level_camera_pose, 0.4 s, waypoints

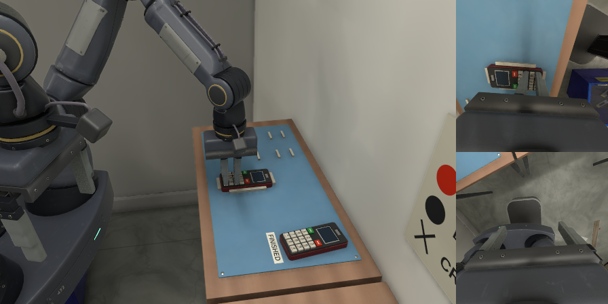R -223 316 328, 0 100 0, -17 0 -99, 110. L -7 503 632, 0 100 0, -99 0 -12, 14. Base. Camera 533, -2 56 83, 100 3 0
R444579332500600500483500401110 L498626408500600500401500488014 B500500500

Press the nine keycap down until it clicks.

L496625408497600500401497488014
